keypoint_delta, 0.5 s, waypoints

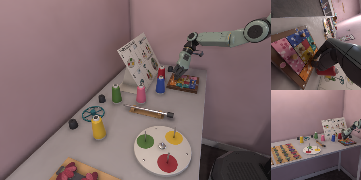R 253 500 909, -43 89 12, -24 1 -97, 2, tips 20 41 148, 22 70 150, 9 54 78, -13 50 70. Base. Camera 1363, -2 55 84, 100 3 0

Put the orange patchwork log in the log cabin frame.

R498500500502500506500501497t500497500i500504500m500500500r500500500 B500500500
